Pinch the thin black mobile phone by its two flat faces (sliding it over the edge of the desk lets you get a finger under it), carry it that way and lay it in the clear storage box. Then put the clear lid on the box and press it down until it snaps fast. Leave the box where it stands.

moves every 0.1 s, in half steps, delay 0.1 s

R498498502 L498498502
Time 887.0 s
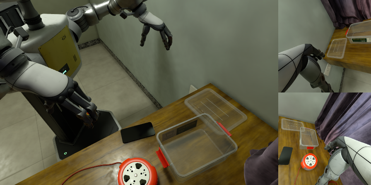C545 R453578316500600500597500474104t509490633i525612635m507613635r489613631e355556287 L510601425500600500403500526103t509510633i525388635m506387635r489387631e495570519

hold
R497500504502502498500
R499504504506508499500
R502508502512512500500
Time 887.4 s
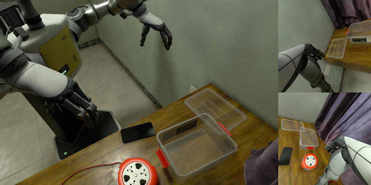C545 R453579316500600502596500472104t509490633i525612635m507613635r489613631e355557286 L510600425500600500403500526103t509510633i525388635m506387635r489387631e496570519

R504510503516518499500
R506514503521522498500
R507518505525526499500
R511522506529532499500e505512493
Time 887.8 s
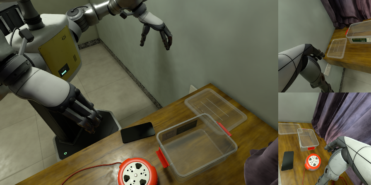C545 R455582317503598517590505457104t509490633i525612635m507613635r489613631e356559285 L510600425500600500403500526103t509510633i525388635m506387635r489387631e496570519

R513524507533536500500
R515526507536540501500e510522490 L499500504
R517532507540544502500e512528488
R520534510542548502500e516528489
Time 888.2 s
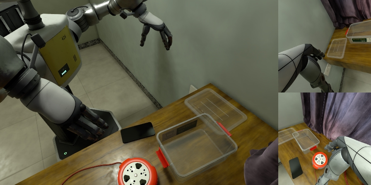C545 R460588319511590541574520436104t509490633i525612635m507613635r489613631e358564283 L510601425500600500403500526103t509510633i525388635m506387635r489387631e495570519

R522536512544550504500e521530488
R524538513546554507500
R528542515547558511500
R529544518548560513500e537536487
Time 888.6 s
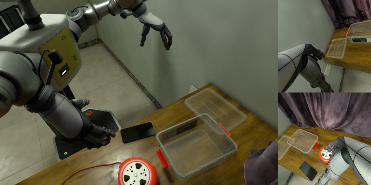C545 R466596322528573562543548424104t509490633i525612635m507613635r489613631e363571280 L510601425500600500403500526103t509510633i525388635m506387635r489387631e496570519

R531546520548562515500e539534489
R528550522545564519500e541534489
R528552524545564521500e545536490
R527554528543564522500e550532493
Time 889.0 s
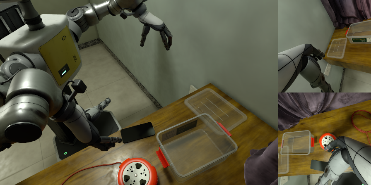C545 R474606326550555566501577436104t509490633i525612635m507613635r489613631e370577278 L510601425500600500403500526103t509510633i525388635m506387635r489387631e495570519

R525558531540566526500e556528496
R520558534537566529500e554528496
R514558535534566533500e555526498
R509560536530566534500e557522501
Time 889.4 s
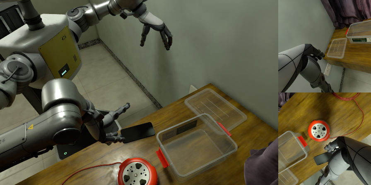C545 R480619333569551552459586470104t509490633i525612635m507613635r489613631e381582277 L510601425500600500403500526103t509510633i525388635m506387635r489387631e495570519

R505560540526566535500e562514506
R500558541522564537500e560514505
R495556540518562536500e558514507
R489552539514560535500e557506511
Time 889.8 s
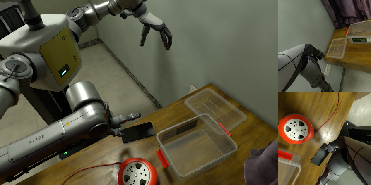C545 R481631339573561530435576505104t509490633i525612635m507613635r489613631e390584278 L510601425500600500403500526103t509510633i525388635m506387635r489387631e495570519

R483550537510560534500e555500512
R481546535508558534500e554504514
R477540534504554533500e552504514
R476536532500550531500e550500516
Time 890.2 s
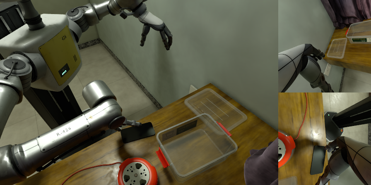C545 R476644346561579501429554545104t509490633i525612635m507613635r489613631e404585281 L510601425500600500403500526103t509510633i525388635m506387635r489387631e495570519

R474532528497548528500e544494514
R473528525495544526500e542494516
R473524523496540524500e538496515
R476520520494538519500e535494517
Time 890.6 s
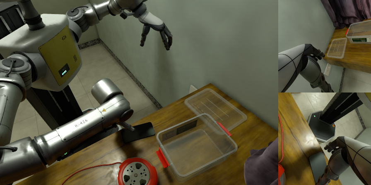C545 R470651351542589481438543566104t509490633i525612635m507613635r489613631e413584284 L510601425500600500403500526103t509510633i525388635m506387635r489387631e496570519

R479518516493534517500e528494511
R481514513493530515500e524496511
R484510511494524511500e524496513
R486508510494520509500e517494507
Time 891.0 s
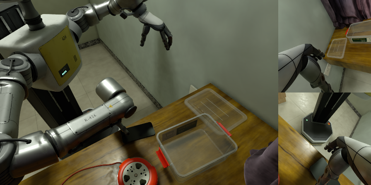C545 R466655353527591469450541576104t509490633i525612635m507613635r489613631e418582287 L510601425500600500403500526103t509510633i525388635m506387635r489387631e495570519

R488506508497514507500
R491502504497510506500
R495500503
hold
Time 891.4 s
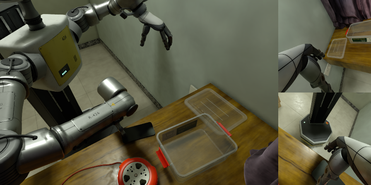C545 R464656354520591465454541579104t509490633i525612635m507613635r489613631e420581288 L510601425500600500403500526103t509510633i525388635m506387635r489387631e495570519

R498498502
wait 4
R498498502
hold
hold
R501512496
R504530491
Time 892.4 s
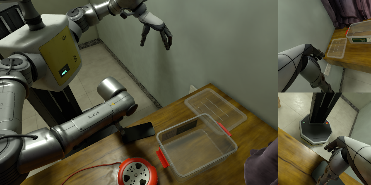C545 R464656354520591465454541579104t509490633i525612635m507613635r489613631e420582287 L510601425500600500403500526103t509510633i525388635m506387635r489387631e495570519

R505548485
R506556481
R505552487
R501540494
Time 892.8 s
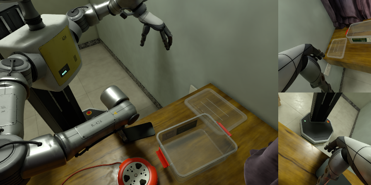C545 R465667350520591465454541579104t509490633i525612635m507613635r489613631e420588287 L510601425500600500403500526103t509510633i525388635m506387635r489387631e495570519

R500532500
R497528504
R495520515
R491508525
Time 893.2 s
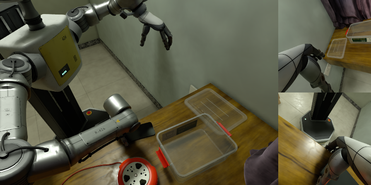C545 R466674350520591465454541579104t509490633i525612635m507613635r489613631e421592288 L510601425500600500403500526103t509510633i525388635m506387635r489387631e495570519

R492500531
R494498533e520500510
R494498533t500504501e526500515
R494500533
